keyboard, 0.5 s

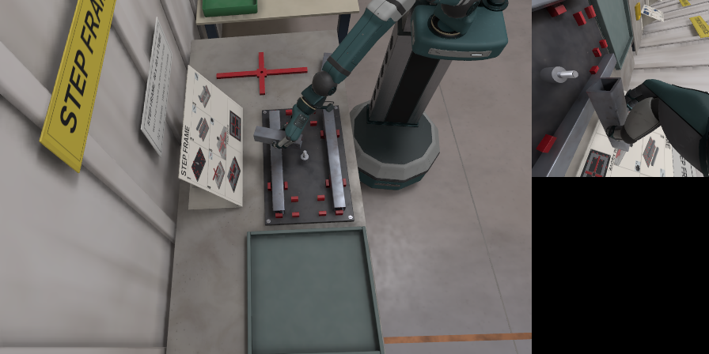R -24 1053 640, -60 79 17, -27 0 -96, 34, tips 15 22 124, 21 71 125, 4 72 125. Base. Camera 2040, -6 90 42, 100 7 0

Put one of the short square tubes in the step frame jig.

> d47 s112 q9 x15 thumb 1 0 0
